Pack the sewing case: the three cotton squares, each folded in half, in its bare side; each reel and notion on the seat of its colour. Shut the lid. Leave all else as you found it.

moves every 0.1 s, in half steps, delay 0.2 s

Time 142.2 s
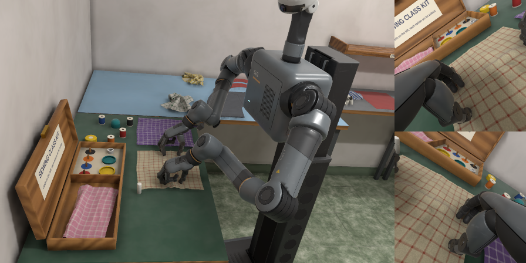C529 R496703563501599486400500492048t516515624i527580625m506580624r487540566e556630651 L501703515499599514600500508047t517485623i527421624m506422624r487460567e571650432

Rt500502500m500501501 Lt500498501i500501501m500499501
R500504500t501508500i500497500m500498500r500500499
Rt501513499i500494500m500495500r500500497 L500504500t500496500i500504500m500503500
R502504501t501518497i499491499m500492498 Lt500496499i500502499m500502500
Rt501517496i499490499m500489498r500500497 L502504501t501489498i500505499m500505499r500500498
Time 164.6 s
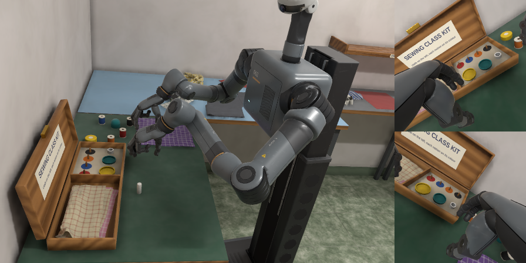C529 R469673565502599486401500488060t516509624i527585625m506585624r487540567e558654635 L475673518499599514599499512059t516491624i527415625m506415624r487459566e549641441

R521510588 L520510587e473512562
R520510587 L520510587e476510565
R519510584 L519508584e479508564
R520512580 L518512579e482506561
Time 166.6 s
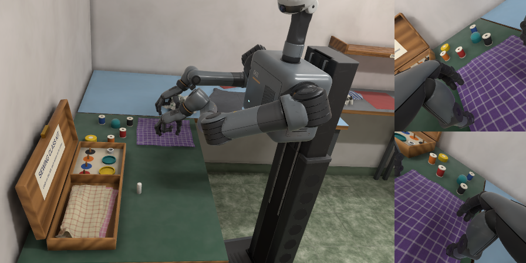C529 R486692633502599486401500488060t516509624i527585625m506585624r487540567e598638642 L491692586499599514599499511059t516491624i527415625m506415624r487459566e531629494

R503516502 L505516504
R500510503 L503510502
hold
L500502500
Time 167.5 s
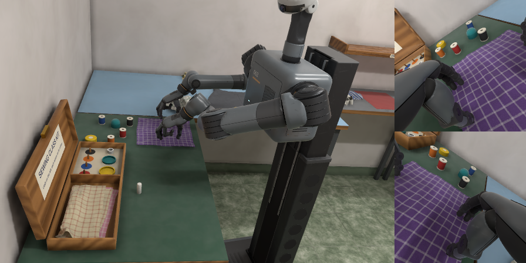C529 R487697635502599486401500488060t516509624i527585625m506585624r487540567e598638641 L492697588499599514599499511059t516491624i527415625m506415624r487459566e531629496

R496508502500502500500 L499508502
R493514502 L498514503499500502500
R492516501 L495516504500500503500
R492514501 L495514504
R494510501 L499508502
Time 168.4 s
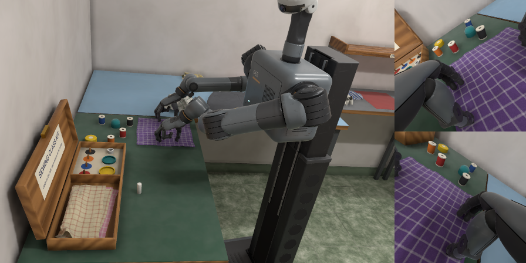C529 R485701636502599486401500489060t516509624i527585625m506585624r487540567e596640641 L491701589498599514599500511059t516491624i527415625m506415624r487459566e532630498

hold
R500502500 L500502500
R500504500
L500504500
R500502500
R501504498 L501504498
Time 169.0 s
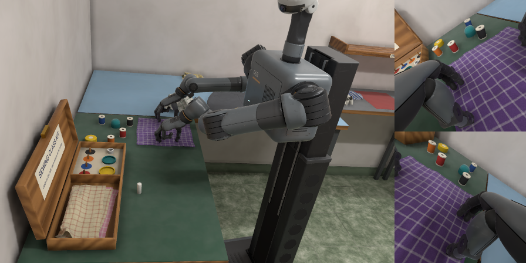C529 R485702636502599486401500489060t516509624i527585625m506585624r487540567e596641641 L491702589498599514599500511059t516491624i527415625m506415624r487459566e532631498

R501504498
R500502500 L500504500
R500502500
R500504500 L500504500
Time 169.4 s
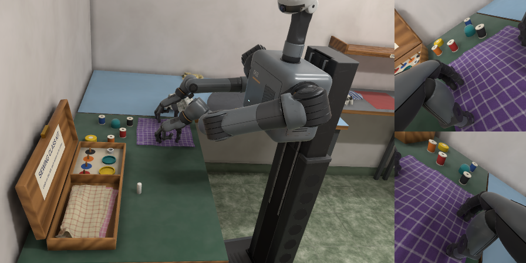C529 R485703635501599486401500489060t516509624i527585625m506585624r487540567e596641641 L491703589498599514599500511059t516491624i527415625m506415624r487459566e533631498

hold
L500504500
hold
R500504500
Rt500502500m500500501 Lt500497500
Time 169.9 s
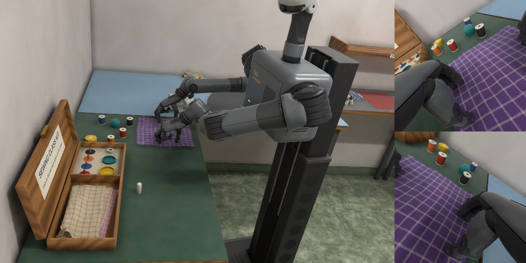C529 R485703635501599486401499489059t516509624i527585625m506585624r487540567e596641640 L491703589498599514599501511059t516491624i527415625m506415624r487459566e533631498

R502504501t501508500i500498500m500497500r500500499 Lt501492500i500502500m500503500
Rt501514499i500494500m500494500r500500497 L500504500t501486499i500505500m500506500r500500497
Rt501520497i499490499m500490498 Lt501483498i499507499m500508499
Rt501514498m500490499r500500497 L503504500t501482497i499509499m500511499r500500497
R504504501t499491501i500501500m500499501r500500503 Lt500489498i499507499m500510499r500500497
Rr500500503 Lt499514501i500497500m500499501r500500503
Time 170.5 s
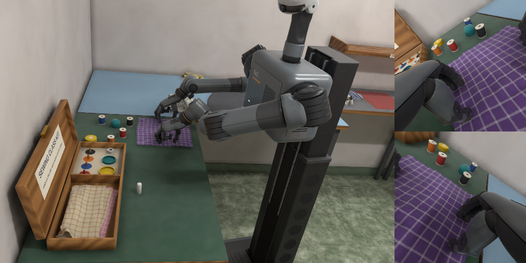C529 R484703635501599486401499489036t518525622i526578624m506579623r487540564e596641640 L491703589498599514599501511039t518476623i526421624m506419624r487459564e533631498

R500500500500500500500m500504502 L500500500500500500500
Rt500495500 Lm500494502
Rm500503501
Lm500496501
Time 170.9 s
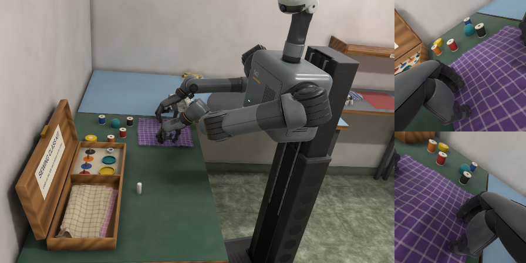C529 R485703636501599486401499489049t516514624i527580625m506579624r487540566e596641640 L491703589497599514599501511046t517484623i527421624m506421624r487460566e533631498

Rm500504501 Lm500496501
Rt500501500i500499500 Lt500499500i500501500m500497501
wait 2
L498504499
hold
R497504500m500504501
Rm500503501 Lm500498501
R500504500t500503500i500499500m500500501 Lt500497500i500501500m500501500
Rt500509499i500495499m500496499r500500498 L498506499t501491499i500504500m500504499r500500499
Rt501516498i499492499m500493499r500500497 L500506500t501484498i499508499m500508498r500500497
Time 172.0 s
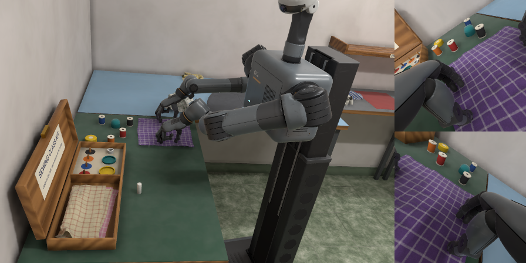C529 R485703636501599486401499489048t517514623i527579625m506578624r487540566e596641640 L492703589497599514599501511049t517486623i527421624m506420625r487459566e533631498

Rt501518497i499490499m500490498r500500497 L500504500t501481497i499510499m500510498
Rt501512498r500500497 Lt501485497i499509499m500510498r500500497
R504502501t499493502i500502501m500501501r500500503 L504502501t499507502i500498501m500498502r500500503
Ri500503501m500502502 Lt499510503i500497501m500497502
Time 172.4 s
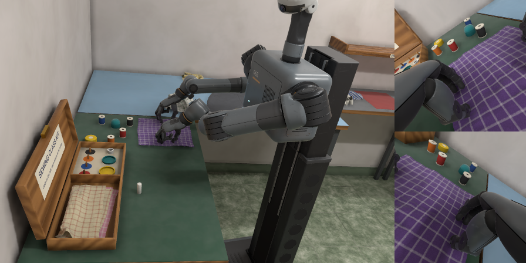C529 R484703635501599486401499489024t518531621i526570624m506572623r487540564e596641640 L491703589497599514599501511024t518469621i526430623m506427623r487459564e533631498

R503502500t499492502i500502501m500503502 L504502501i500497501
R502504501t500501500m500501501 Lt500502500
Rt501500500i500498500m500498501 Lt500493499i500504500m500503500r500500499
Rt500499500 Lt501487497i499507499m500506499r500500497
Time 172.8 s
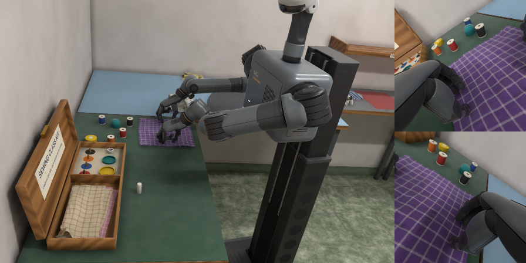C529 R485703635501599486401499489033t517523624i526572625m506572624r487540567e596641640 L492703589497599514599501511031t517475623i526428624m506427624r487459567e533631498

Rt500500501m500499501 Lt501486497i499507499m500507499
Rt499500500m500499500 Lt501487496i499507498m500509498r500500497
Rt500506499i500497499m500498499r500500499 L503504502t501491498i500505499r500500497
R500500500500500500500t501513497i499493499m500494499r500500497 L500500500500500500500t499514504i500496501m500500502r500500503
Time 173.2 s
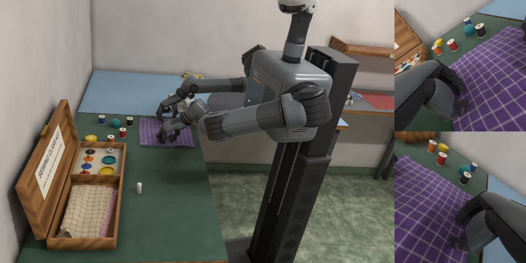C529 R485703635500599486401499489031t517523624i526571625m506571625r487540567e596641640 L492703589497599514599501511013t518462620i525435624m506431623r487459564e533631498

Rt502518495i499491498m500491498 Lm500497503
Rm500492498r500500497 Lm500496503
Rt501509497i500494498m500494498r500500497 Lm500495503
Ri500496499m500496499r500500497 Lt499505500m500495502
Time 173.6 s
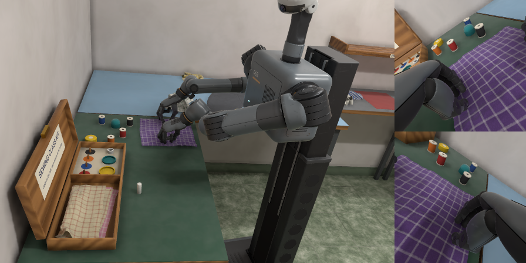C529 R485703636500599486401499489009t518538620i525563623m506565623r487540564e597641640 L492703589497599514599501511020t517470623i525433624m506435624r487459566e533631498

Rt498483504i501508502m500506502r500500504 Lm500495502
Rt498482505i501509503m500507503 L497502500t500501500i500501500m500496502
R497498500 Lt500499500
R497494500 Lt501495499m500500501
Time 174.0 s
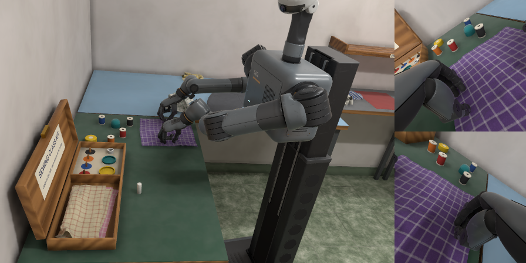C529 R485703636500599486401499489012t518535621i525563623m506564623r487540564e597641640 L492703589497599514599501511026t516476623i525432624m506434624r487459567e533631498

R497492500499500502500 L497500500499500502500t500498500m500499500
R496494499
R496494499 L500500500500500503500m500498500
R494496498
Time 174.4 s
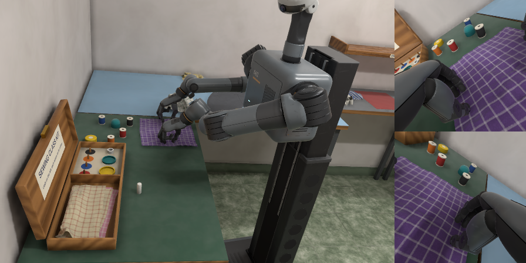C529 R485702636500599486401498489026t516525624i525568625m506568625r487540567e596641640 L492703589497599513599502511023t517473623i525433624m506434625r487459567e533631499

R492498497
R493500500
R493500500 Lm500501500
R496500499
